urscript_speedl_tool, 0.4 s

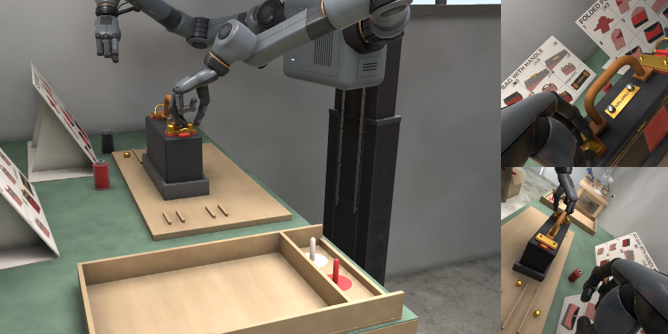R -399 233 1632, 0 100 0, 12 0 -99, 9, tips 17 29 107, 25 64 109, 6 44 75, -13 40 67. L -141 321 1295, -1 100 0, 99 1 13, 15, tips 17 -32 123, 25 -65 125, 6 -63 124, -13 -41 64. Base. Camera 519, 0 32 95, 100 -1 0

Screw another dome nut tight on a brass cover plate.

speedl(in_tool([-0.001, 0.001, 0.000, 0.00, 0.00, 0.00]), a=5) # right
rq_move(232) # right
set_thumb([0.000, 0.000, 0.000]) # right
set_index([0.000, 0.000, 0.000]) # right
set_middle([0.000, 0.000, 0.000]) # right
set_ring([0.000, 0.000, 0.000]) # right
speedl(in_tool([-0.001, -0.003, -0.004, -0.01, 0.01, -1.69]), a=5) # left
rq_move(191) # left
set_thumb([-0.001, 0.003, 0.000]) # left
set_index([-0.001, -0.003, -0.001]) # left
set_middle([0.000, 0.000, 0.000]) # left
set_ring([0.001, 0.001, 0.002]) # left
set_base([0.000, 0.000, -0.003])
